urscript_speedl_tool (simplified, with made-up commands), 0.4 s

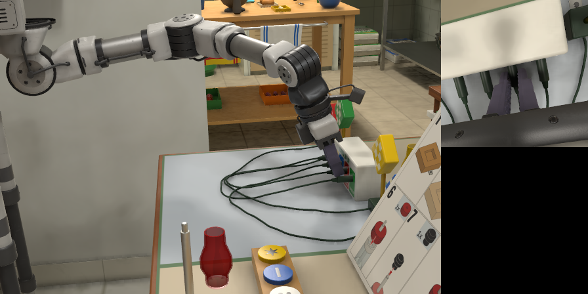R 210 448 1039, 34 94 2, 8 -1 -100, 11. Camera 496, -2 35 94, 100 5 0

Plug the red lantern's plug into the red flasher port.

speedl(in_tool([0.000, 0.000, 0.000, 0.00, 0.00, 0.00]), a=5)
rq_move(189)
